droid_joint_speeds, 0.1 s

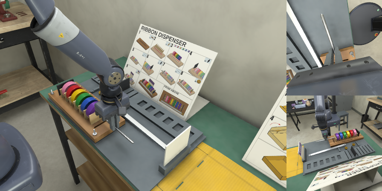R joints 14 38 104 0 38 76, 431 -91 74, 0 0 -100, -100 0 0, 7. Torso joints 539. Base. Camera 121 -549 637, 55 56 -61, 72 -70 1

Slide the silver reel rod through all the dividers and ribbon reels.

[-0.32, -0.04, 0.08, 0.00, -0.04, 0.32, 1.00, 0.000, 0.000, 0.000, 0.00]
